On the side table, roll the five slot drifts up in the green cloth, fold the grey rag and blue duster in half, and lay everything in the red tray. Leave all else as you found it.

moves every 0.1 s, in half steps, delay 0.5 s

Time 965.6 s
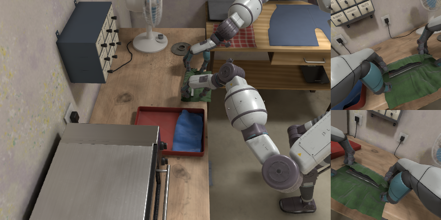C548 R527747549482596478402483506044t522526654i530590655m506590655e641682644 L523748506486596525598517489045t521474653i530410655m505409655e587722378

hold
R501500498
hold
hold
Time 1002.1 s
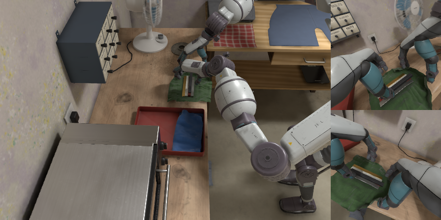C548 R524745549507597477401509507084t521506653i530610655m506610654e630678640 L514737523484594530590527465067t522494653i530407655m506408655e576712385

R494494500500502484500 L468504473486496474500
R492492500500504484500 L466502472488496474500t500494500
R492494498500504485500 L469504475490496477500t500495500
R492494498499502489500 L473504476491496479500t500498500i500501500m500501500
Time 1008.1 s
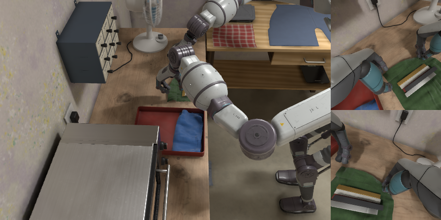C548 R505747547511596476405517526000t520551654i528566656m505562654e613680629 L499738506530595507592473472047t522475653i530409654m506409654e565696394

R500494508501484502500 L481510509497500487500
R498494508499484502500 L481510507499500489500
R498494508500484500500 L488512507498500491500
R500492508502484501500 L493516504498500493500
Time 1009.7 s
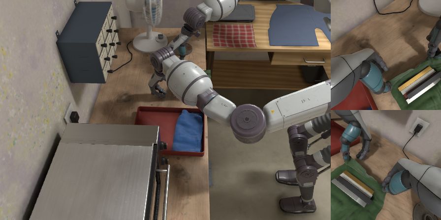C548 R505743552516597484401514492000t520552654i528566656m505563654e616677632 L493747510550587503584453475047t522475653i530409654m506409654e560695410

L504498501500502506500t500495500i500505500m500505500
L506496500500502506500t500495500i500505500
L509496498502500507500t500496500i500505500m500505500
L509498496502500507500t500496500i500505500m500505500
L509498496502500507500t499496500i500505500m500505500
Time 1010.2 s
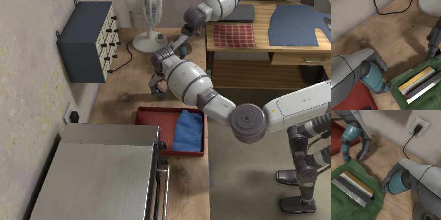C548 R505743552516597484401514492000t520552654i528566656m505563654e616677632 L492747510549587503585453474045t522474653i530409655m506409654e560695409

L509496498502500507500t499496500i500505500m500505500
L509496498502500507500t500496500i500505500m500505500
L509496498503500505500t500496500i500505500m500505500
L509498498501500504500t500495500i500505500m500505500
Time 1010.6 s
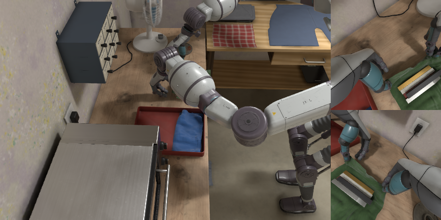C548 R505743552516597484401514492000t520552654i528566656m505563654e616677632 L494747509544590504587458473033t522469653i530416655m506416654e561696406

L509498498500500506500t500495500i500505500m500505500
L509498498502500507500t500495500i500505500m500505500
L509498498502500507500t500495500i500505500m500505500
L509498496503500505500t500495500i500505500m500505500
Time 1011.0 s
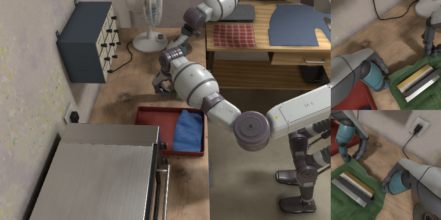C548 R505743552516597484401514492000t520552654i528566656m505563654e616677632 L495746509540591506589463472022t521464653i530423655m506422654e562697402

L509498498t500495500i500506500m500505500
L507498498t500495500i500506500m500505500
L504498499t500495500i500506500m500505500
L504500499t500495500i500506499m500505500
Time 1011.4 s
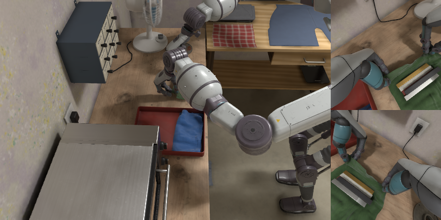C548 R505743552516597484401514492000t520552654i528566656m505563654e616677632 L497745509535593507590468472009t522458653i530429655m506428654e564698399

Lt500494500m500505500
Lt500492499
Lt501489497i499509497m500502499
Lt502481493i499515494m501505497
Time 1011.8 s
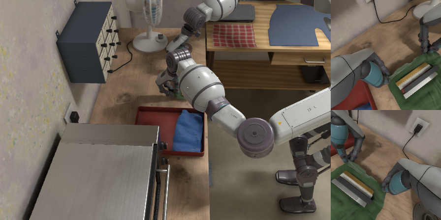C548 R505743552516597484401514492000t520552654i528566656m505563654e616677632 L498745508534594508591469472000t522453654i530434655m506434655e564698397

Lt502474490i499520492m501507496
hold
Lt502475490
Li495517493
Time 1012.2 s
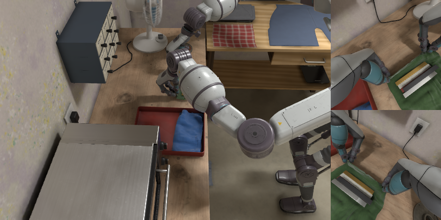C548 R505743552516597484401514492000t520552654i528566656m505563654e616677632 L499745508535594508591469472000t521451655i530435656m506439654e565698397

hold
hold
hold
Li501519493
hold
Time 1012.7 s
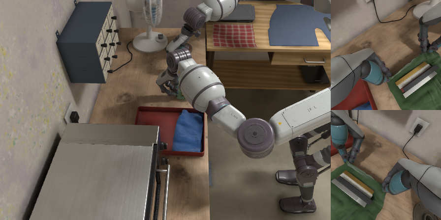C548 R505743552516597484401514492000t520552654i528566656m505563654e616677632 L499745508535594508591469472000t521450654i532436655m506440653e564698397

hold
hold
hold
hold
hold
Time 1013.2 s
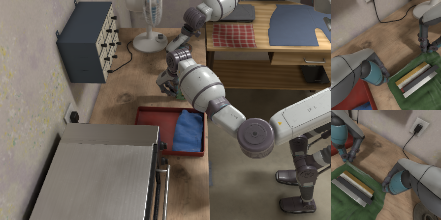C548 R505743552516597484401514492000t520552654i528566656m505563654e616677632 L499745508535594508591469472000t519450654i528436655m506438655e565698397

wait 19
R502498499499498504500 L506494500502500507500
R506496500498498506500 L513490497505500512500
R511494499498500506500e514492510 L518490495505498514500
R513494499497500503500 L518490495505498514500
R510496501497500503500 L518492496506498514500
R512498501497500503500 L519494497508496517500
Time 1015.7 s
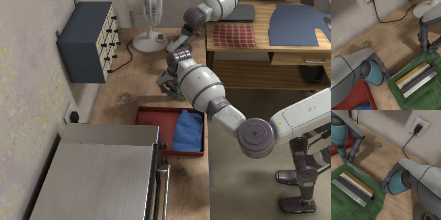C548 R505743552515598483401513492000t520552654i528566656m505563654e616677632 L499745508533594508591470472000t518451654i529437655m506438655e565699396

R512496501496500505500 L521494498507496519500
R514496502496500505500 L522494496508496517500
R516498502497500510500 L520498495506496516500
R516500500498502514500 L518502496506496516500
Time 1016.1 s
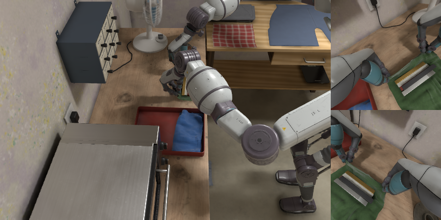C548 R508742552511598482401510491000t520551654i528566656m505563654e619676634 L502742507523597513594481472000t518451654i529437655m506438655e568700389

R518502501498504516500 L519506497505496514500
R520504501496504515500 L518504496505498514500e516512478
R520502501496502515500 L519504497505498514500e516512478
R518504501496502515500 L519504497506498516500e518514480
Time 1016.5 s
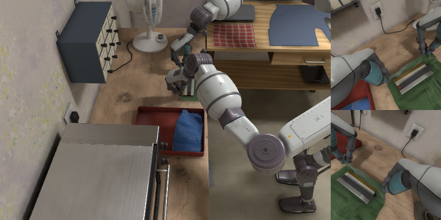C548 R510741552506598480400505491000t520551654i528566656m505563654e623677637 L506741507510598518596495474000t518451654i529438655m506439655e572704383

R517504498498502516500 L517504498506496516500
R517506498498502514500 L517506498505496514500
R517506498498502516500 L517508498505498514500
R516508500498504516500 L515508498504498516500
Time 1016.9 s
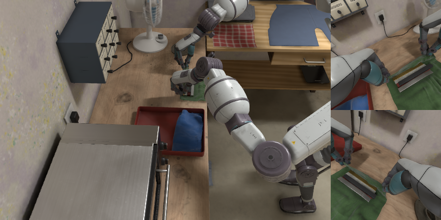C548 R514742552495597478400493494000t520551654i528566655m505563654e631678640 L509742506499597522597506476000t518451654i529438655m506439655e576707378

R516508500498504516500 L515510498504498516500
R517506498498502516500e527508507 L517508498504498516500
R516508500499502512500 L515508498503498511500
R513506497497502510500 L513504499502498509500
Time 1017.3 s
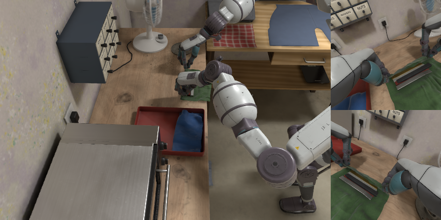C548 R517743552483596476402482496000t520551654i528565655m505563654e637681643 L513743506488596526596518479000t518451654i529438655m506439654e580711375

R511506499498502508500 L510506501502498509500
R511506499500500508500 L510508501502498509500
R513506499500500508500 L513506499502498509500
R513504499500502506500 L513504499
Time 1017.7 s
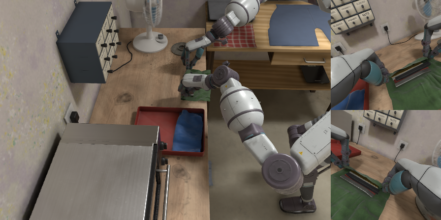C548 R519744552472593476404471498000t520551654i528565655m505562654e643683644 L515744505478593529594528481000t518451654i529438655m506439654e585715372

R506502500501502504500 L508504500501500504500
hold
R500502500
hold
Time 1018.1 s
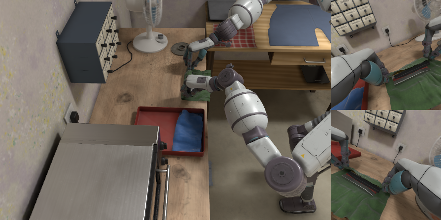C548 R522745551467591475406465499000t520551654i528565655m505562654e646685645 L517745505471591530592534483000t518451654i529438655m506439654e588719372

hold
hold
hold
hold
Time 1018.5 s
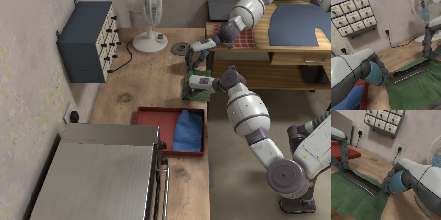C548 R522745551465590476407464500000t520551654i528565655m505562654e647686645 L518746505470590530592536483000t518451654i529438655m506439654e589720371

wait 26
R502502501 L502500499
R504502499 L507500498
R506500500499502502500 L509502498499498502500
R506500500 L511502499
R506502500 L510502501
R506500500499500502500 L508500500e499498496
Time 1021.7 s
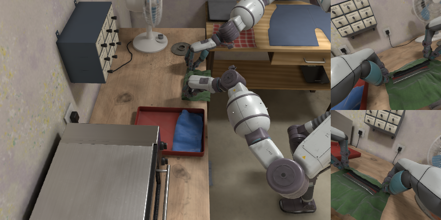C548 R522746551465591476407464500000t520551654i528565655m505562654e647686645 L518746505470590530592536483000t518451654i529438655m506439654e589720371

R506502500 L509502498499498502500e501500496
R506502500 L511500499
R506500500499502502500 L511500499
R506500500 L509502498502500501500
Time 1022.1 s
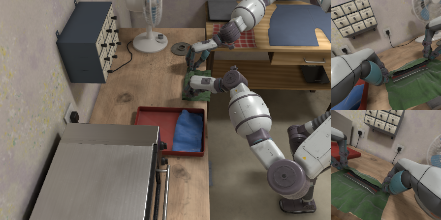C548 R524746551464590476407463501000t520551654i528565655m505562654e648686645 L520746505469590530591537484000t518451654i529438655m506439654e590721371

R506500500 L509502498
R504500499 L508500500499500502500
hold
L502502501
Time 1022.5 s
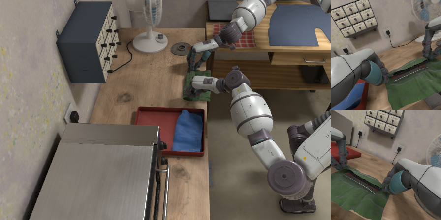C548 R525746551463590476408462501000t520551654i528565655m505562654e650687645 L522746505467590529591538485000t518451654i529438655m506439654e590721371

hold
hold
hold
hold
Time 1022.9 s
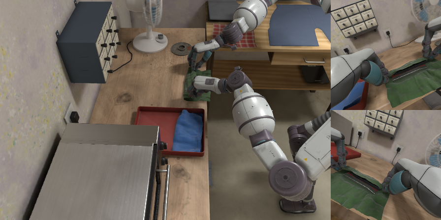C548 R526746551462589476408462502000t520551654i528565655m505562654e650687645 L524746505466589529591539485000t518451654i529438655m506439654e591722370

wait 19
R502500501499502502500 L504500499
R504500501 L508500500502500501500
L509502498
R504500499501500502500 L509502498
L509502498499500502500
R504502501 L510502501
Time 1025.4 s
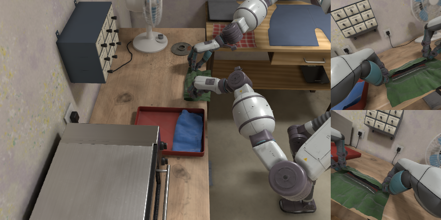C548 R526746551462589476408461502000t520551654i528565655m505562654e651687645 L524747505467590529591539485000t518451654i529438654m506439654e591722370

L510502501
R504500499499500502500 L508502500502500501500
R504500499 L509502498
L509500498
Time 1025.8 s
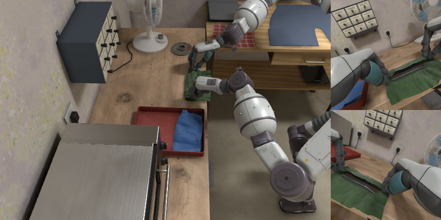C548 R527746551461589477408460502000t520551654i528565655m505562654e651688646 L526747504466589530591539485000t518451654i529438654m506439654e593723370

L506500500499500502500
hold
L500500500
hold
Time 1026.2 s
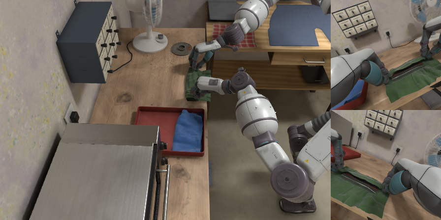C548 R527746551460589476409459502000t520551654i528565655m505562654e652688646 L527747504465589531590540486000t518451654i529438654m506439654e594724369

hold
hold
hold
R498500501t504522492i501484494m501496498 L496500499t505477492i500513495m500505497
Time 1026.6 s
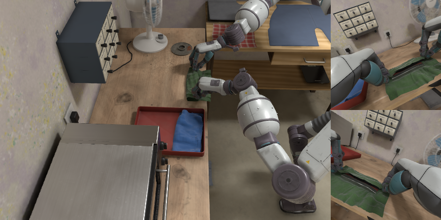C548 R527746551460588477409459502000t520551654i528565655m505562654e652688646 L528747504465588531590541486000t518451654i529438654m506439654e594724369

R495500503t502505497i501499499m500508501 L495500496t504494497i501493502m499491500e494492498
R493500502t501481500i501520501m500526502 L495500496t503517500i500478502m500478501
R496498499t501470500i499527500m500532502 Lt503526500i499469501m500464502
R505496497501500502500t501470500i499524500m501522500 L504498501499500502500t501531500i499472498m500474500
R514494495500500506500i500516498m501511499 L510494501501500504500t500517500
R518494496500500506500i500507499m500504499 L514494502500500506500m500497499
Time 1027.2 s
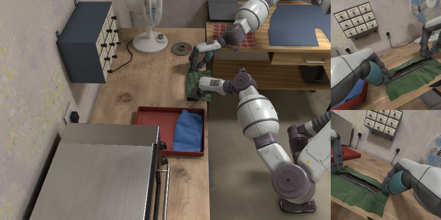C548 R527746551460588477409459502000t521551654i531565656m506564654e652688646 L528747504465588531590541486000t519451654i531438655m506437654e594724369

R516494496500500506500t500498500 L514494502500500506500
R516496496500500506500 L512494503500500506500
R516498496 L510496501501500504500
R516496496499500504500e509494505 L512496501501500504500
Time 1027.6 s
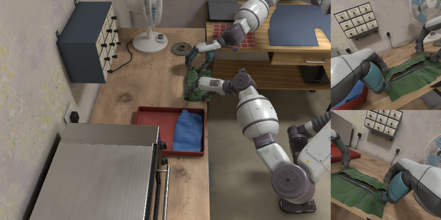C548 R528746551458588477410457502051t522521653i530593655m506594655e653688646 L528747504463588531590542486054t521479653i530406655m506404655e594724369

R516496496499500504500 L512496501501500504500
R516498496501500504500 L512498501
R514498495 L512498501499500502500
R514498495 L510498501
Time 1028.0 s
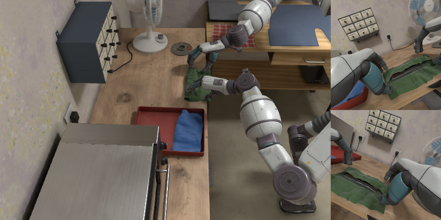C548 R531745550455586477411454502056t521519653i530596655m506596655e656689646 L531745504460586531588546486057t521480654i530404655m506404654e596725368

R514498495 L510498501
R514500495 L510498501
R514500495 L510500501501500498500e498496499
R514500495499500498500 L510500503
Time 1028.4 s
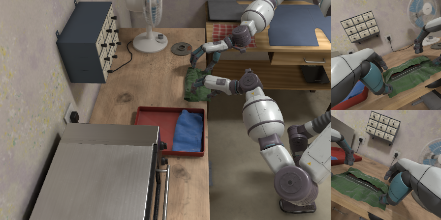C548 R534744549452585477413451502056t521519653i530596655m506596655e657688647 L533745504458585531587548486057t521480654i530404655m506404654e597726368

R514502495499500496500 L510500503499500498500
R513504497 L510502503499500496500
R513502497501498496500 L510500501499500496500
R514504495500498494500 L510502501499500496500
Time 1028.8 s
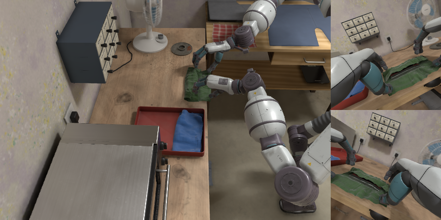C548 R537744548452585477413451502056t521519653i530596655m506596655e659688647 L535744504458585531587548486057t521480654i530404655m506404654e597727368

R514504495500500494500 L510502501499500496500
hold
R502500499
hold
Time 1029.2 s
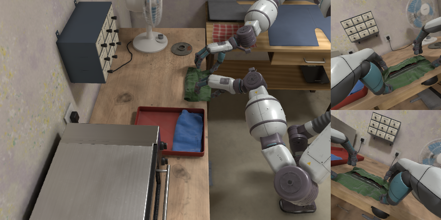C548 R540744547454586477411454502056t521519653i530596655m506596655e660687648 L538745505460586531588546486057t521480654i530404655m506404654e597727369

hold
hold
hold
R500498500
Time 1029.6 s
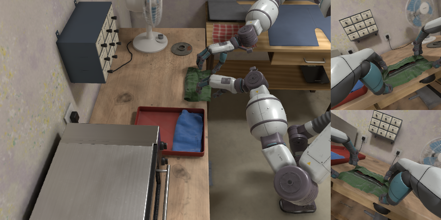C548 R542745547457587477410456502056t521519653i530596655m506596655e660686648 L539745505462587530589544486057t521480654i530404655m506404654e597727369

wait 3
R511514499500500515500 L511514499503500513500
R522526496499500527500 L519526497503500526500
R524538494500500531500 L523536498504500530500e547534488
R516536496500500529500 L515536500505500528500
R505536497499500525500e513538489 L504538499503500526500
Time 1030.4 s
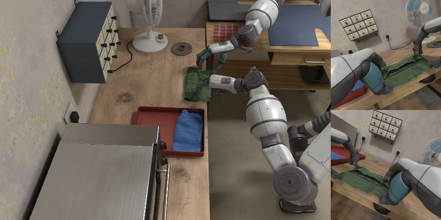C548 R542745547457587477410456502056t521519653i530596655m506596655e660686648 L539745505462587530589544486057t521480654i530404655m506404654e597727369

R498530499499500520500 L498532499502500521500
R487518501500498515500 L487518501503502513500
R479508502 L479506501502502507500
R474494503500500500500 L475494501500500500500
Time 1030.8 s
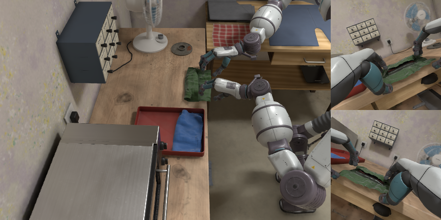C548 R545749546442578477419441502056t521519653i530596655m506596655e664691647 L542749504448579533580559488057t521480654i530404655m506404655e603732367

R477484502500502492500 L477486502500500492500
R481476501500502484500 L481476501498500483500e466474503
R483472502501500475500 L484472500497500474500
R481472503500500469500 L483470502494500467500
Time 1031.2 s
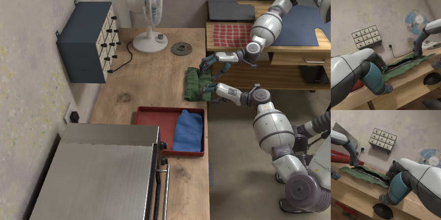C548 R542754546433570477428431501056t521519653i530596655m506596655e666699645 L539754505438570535572569488057t521480654i530404655m506404655e609736366

R479474502499500465500 L481474503495500465500
R477480500499500465500 L476478504494500467500
R477484500500500471500 L477484502495500472500e455464515
R487492501499500481500e473476501 L485490502496500482500e471474509
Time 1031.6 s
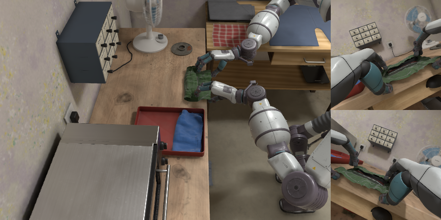C548 R538750547440577477421439502056t521519653i530596655m506596655e662695645 L535750505446577534579560488057t521480654i530404655m506404655e603731367

R496496501
hold
L502500499500500500500
hold
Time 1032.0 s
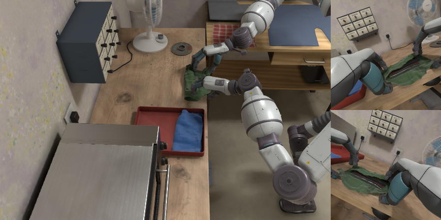C548 R535747547458588477409458502056t521519653i530596655m506596655e656689646 L532747506463588531589542486057t521480654i530404655m506404655e596726369

L498500499
hold
hold
R504500499501498504500t500504500i500496500m500497500 L502500501t500494500i500503500m500503500
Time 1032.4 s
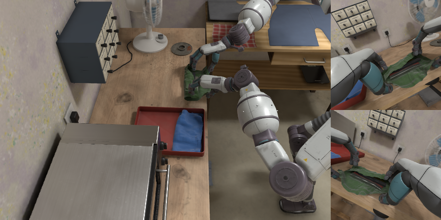C548 R534746547463590476407463502056t521519653i530596655m506596655e652686646 L531746506468590530592537485057t521480654i530404655m506404655e592723370

R506498500502496507500t500508500i500493500m500493500 L504502501499502498500t500490500i500507500m500507500
R508498500502496509500t500511500i500490500m500490500 L506502502499504498500t500488500i500510500m500510500
R508498500502496509500t500511500m500489500 L504502501499506498500t500495500i500510500m500511500
R507502498501496504500t500504500i500494500m500495500 L504502499499506498500t500495500i500505500m500505500
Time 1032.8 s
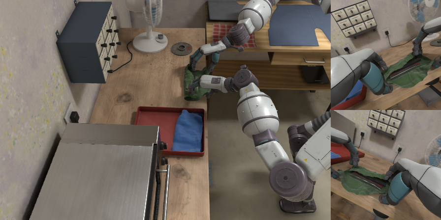C548 R534746547463590476407463502056t521519653i530596655m506596655e652686646 L531746505468590530592537485057t521480654i530404655m506404655e592723370

R504502499500496500500t500503500i500496500m500496500 L504502499499506498500i500505500m500504500
R504504501501496496500t500503499i500496499m500498499 L506502502499506498500t500494498i500503499m500501499
R504502501502496494500t501512497i500492498m500495499 L506502502499504498500t500499499i500501500m500501500
R502502499502496492500t501519495i500488497m500493498 L506502502499504498500t500497499i500502500m500501500
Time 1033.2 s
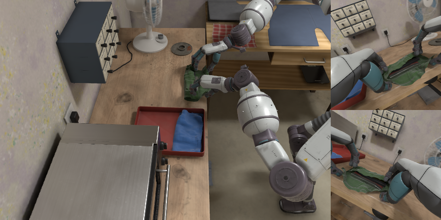C548 R535746547459588477410457499036t522530653i530587655m506586655e655687647 L532747506470591530592536482036t521469654i530413655m506414655e592722370

R504502499502496492500t501515496 L504502499497506497500t501491498i500506499m500503499
Rt500506499i500495499 L502500499499504498500t501483496i500511497m500506498
Rt499485504i500510503m500505502 Lt500502501i501500500m500501500
Ri500511503m500506502 Lt499509502i500494501m500498501
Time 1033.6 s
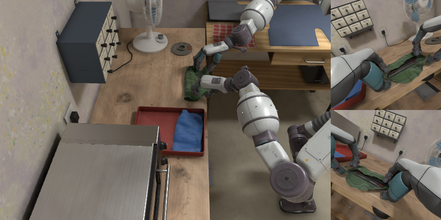C548 R536746547461589476409459496024t522536652i530580654m506582654e655686647 L533747506473592530592534479027t522465653i530418654m506417654e592721369

Li500493502
hold
hold
Rt500502500i500499500 Lt500500501
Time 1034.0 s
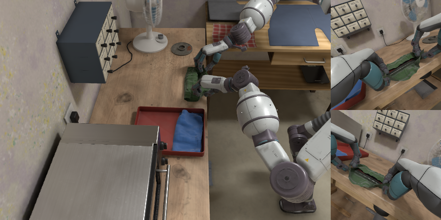C548 R537746546464590476408462494004t523549649i530572652m506576653e655684647 L534747506475592529591533476011t522454650i530426652m506421653e591720368

R502502501501498498500t500506500i500496500m500496500 L502502501498502499500t500496500i500503500m500503500
R502504501500498494500i500495500m500495500 L504502499499504498500t500495500i500505500m500504500
R502504501500496492500t500505500i500494500m500495500 L504502499497506495500t500494500i500505500m500504500
R502502501503496490500t500504500i500494500m500495500 L502502499496506493500i500505500m500504500
R502502501503496488500t500504500i500494500m500495500 L502502501494506490500t500496500i500505500m500504500
